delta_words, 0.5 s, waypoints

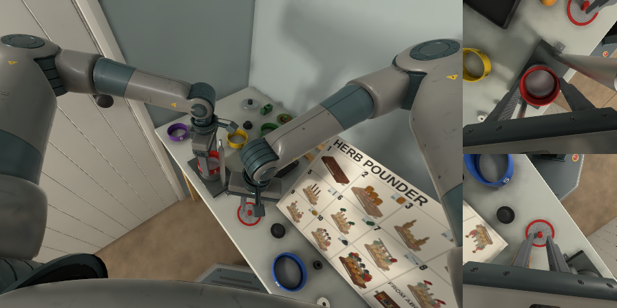R 60 571 227, 0 100 0, -98 0 19, 31. L -76 545 389, 0 100 0, -19 0 -98, 89. Base. Head 8 52. Camera 622, 0 79 61, 100 0 0

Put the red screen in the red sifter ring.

R down 33 tipaway 0 L down 15 tipaway 0 close 5 B500500500
